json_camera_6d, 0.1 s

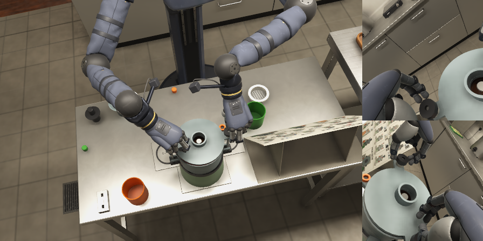R -19 71 999, 11 47 87, 89 35 -30, 8, tips 14 49 117, 24 71 126, 7 72 125, -10 40 66, -22 39 59. L 157 35 1005, 8 47 88, -27 -84 47, 35, tips 15 -22 125, 23 -71 126, 6 -71 126, -10 -41 65, -21 -39 59. Base. Camera 1178, -9 -47 -88
{"right": {"position": [-0.019, 0.071, 0.999], "rotation": [0.448, -0.808, 0.382, 0.887, 0.349, -0.303], "gripper": 0.008, "thumb": [0.014, 0.049, 0.117], "index": [0.024, 0.071, 0.126], "middle": [0.007, 0.072, 0.125], "ring": [-0.010, 0.040, 0.066], "little": [-0.022, 0.039, 0.059]}, "left": {"position": [0.157, 0.035, 1.005], "rotation": [-0.960, 0.274, -0.060, -0.269, -0.839, 0.473], "gripper": 0.035, "thumb": [0.015, -0.022, 0.125], "index": [0.023, -0.071, 0.126], "middle": [0.006, -0.071, 0.126], "ring": [-0.010, -0.041, 0.065], "little": [-0.021, -0.039, 0.059]}, "base": [0.000, 0.000, 0.000]}

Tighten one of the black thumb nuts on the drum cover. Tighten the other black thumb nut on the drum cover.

{"right": {"position": [-0.041, 0.071, 1.006], "rotation": [0.397, -0.827, 0.397, 0.913, 0.312, -0.262], "gripper": 0.066, "thumb": [0.003, -0.009, 0.122], "index": [0.024, 0.072, 0.126], "middle": [0.006, 0.073, 0.125], "ring": [-0.010, 0.040, 0.066], "little": [-0.021, 0.039, 0.059]}, "left": {"position": [0.156, 0.035, 1.005], "rotation": [-0.960, 0.274, -0.060, -0.269, -0.838, 0.474], "gripper": 0.034, "thumb": [0.015, -0.022, 0.124], "index": [0.024, -0.071, 0.126], "middle": [0.006, -0.071, 0.125], "ring": [-0.010, -0.040, 0.065], "little": [-0.021, -0.039, 0.059]}, "base": [0.000, 0.000, 0.000]}
